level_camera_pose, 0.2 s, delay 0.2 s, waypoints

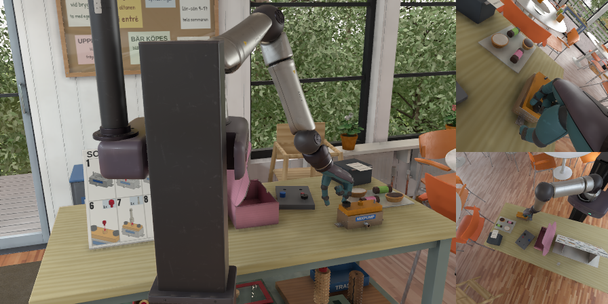R 327 509 1165, 0 100 0, 96 0 27, 26, tips 15 19 124, 16 77 126, 6 44 74, -10 40 66, -21 39 60. Base. Camera 589, -1 28 96, 100 2 0
R582627541500600500596500527026t500500500i500500500m500500500r500500500l500500500 B500500500

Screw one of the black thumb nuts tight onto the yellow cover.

R585627539500600500596500527028t500501500i498501499r500499500 B500500499
